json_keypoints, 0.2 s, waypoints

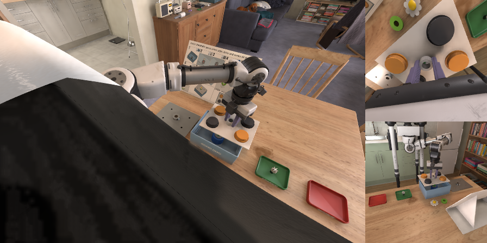R 632 113 153, 0 0 -100, -30 -95 0, 29. Base. Camera 229 48 589, 49 39 -78, 62 -78 0
{"arm": {"points": [631.8, 112.6, 273.3, 639.6, 136.2, 153.4, 624.8, 89.5, 153.2]}, "base": [0.0, 0.0, 0.000]}

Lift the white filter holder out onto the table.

{"arm": {"points": [659.8, 72.2, 274.3, 663.4, 82.3, 154.4, 657.2, 62.9, 154.3]}}
